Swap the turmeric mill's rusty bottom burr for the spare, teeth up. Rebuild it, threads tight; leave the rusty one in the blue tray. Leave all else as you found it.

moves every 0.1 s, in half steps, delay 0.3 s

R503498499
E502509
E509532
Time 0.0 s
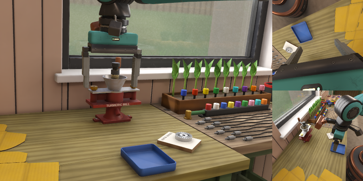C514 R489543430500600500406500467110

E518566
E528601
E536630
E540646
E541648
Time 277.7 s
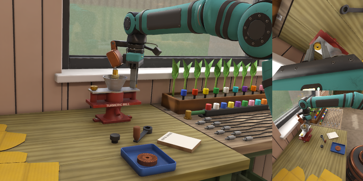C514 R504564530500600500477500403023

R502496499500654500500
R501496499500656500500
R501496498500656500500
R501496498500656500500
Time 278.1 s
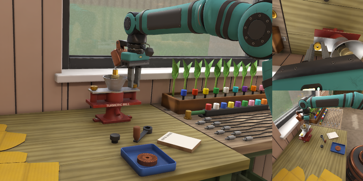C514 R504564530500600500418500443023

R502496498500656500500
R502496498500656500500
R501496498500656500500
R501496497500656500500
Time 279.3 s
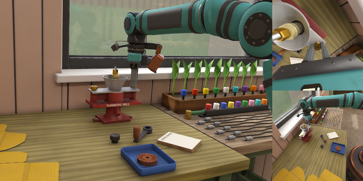C514 R505564529500600500532500595023

hold
hold
hold
hold
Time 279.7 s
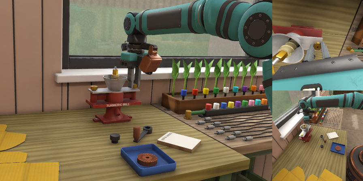C514 R505564529501600500572499569023

R501496499500500500512
hold
hold
R501498499
R501498499500476500500
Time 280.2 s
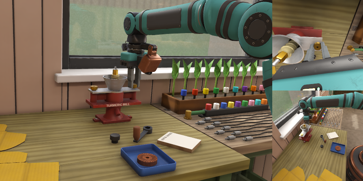C514 R504564529501600500573499569035

R501498499500430500500
R501498499500386500500
R502496499500358500500
R502496499500348500500
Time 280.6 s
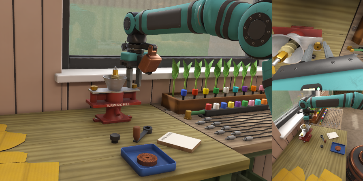C514 R504564530501600500566499575035

R502496499500346500500
R502498498500344500500
R502498498500344500500
R502498499500344500500
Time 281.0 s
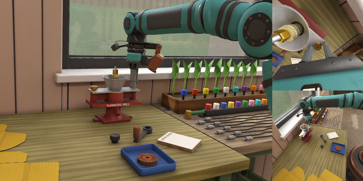C514 R504564530501600500494500600035

R503496499500344500500
R503496500500344500500
R502496499500344500500
R502498499501344502500
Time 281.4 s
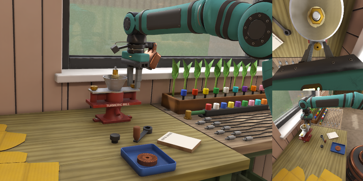C514 R504564530501600500422500563035

R501498498501344502500
R502498498500344502500
R503496496500344500500
R503496499500344500500
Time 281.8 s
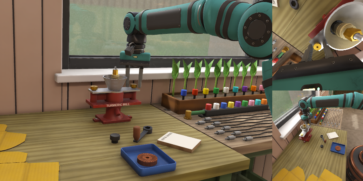C514 R504564530500600500401500484035

R503496499500344500500
R501496499500368500500
R501496497500412500500
hold
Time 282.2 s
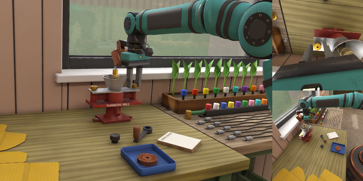C514 R504564530500600500446500416035

R502498499
hold
hold
R502498498500500500465
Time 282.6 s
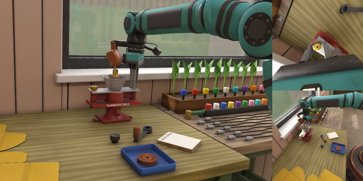C514 R504564529500600500481500402035

hold
hold
hold
R502496498500508500500
R502496498500548500500
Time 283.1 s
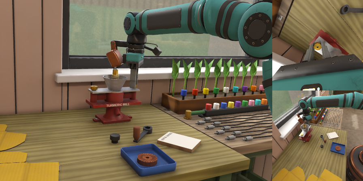C514 R504564530500600500481500402023

R504496497500592502500
R503496497500630502500
R504496499500648500500
R503496498500654500500
R503496497500656500500
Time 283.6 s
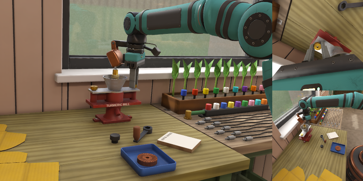C514 R504564530500600500456500410023

R502498497500656500500
R502498496500658500500
R502498498500658500500
R502496498500658500500
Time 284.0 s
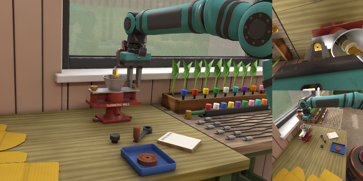C514 R504564530500600500405500470023

R501496498500656500500
R501498497500656500500
R500498497500656500500
R501498498500656500500
